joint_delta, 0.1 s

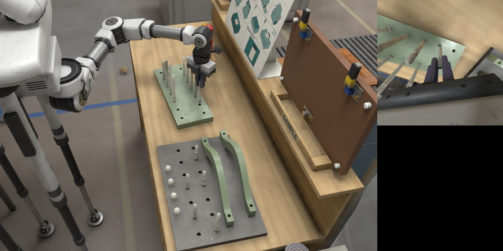R joints -65 96 84 99 83 95 107, 738 133 148, 0 0 -100, 62 -78 0, 11. Torso joints 631. Camera 448 -966 1079, 15 68 -72, 98 -21 0

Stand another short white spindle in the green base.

R498488514507514488498489
